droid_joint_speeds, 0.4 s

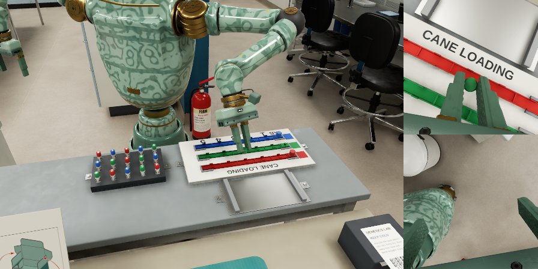R joints 14 124 -26 130 -91 64 -172, 319 -431 966, 0 0 -100, 0 -100 0, 110. L joints 75 101 -86 130 71 -82 -66, 372 522 912, 34 39 -85, 76 -65 0, 16. Torso joints 290. Base. Camera 1077 692 1457, -75 -32 -57, -39 92 0

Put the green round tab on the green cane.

[0.00, 0.00, 0.00, 0.00, 0.00, 0.00, 0.00, 0.00, 0.06, 0.61, -0.30, -0.04, -0.20, 0.56, -0.38, 1.00, 0.000, 0.000, 0.000, 0.000]
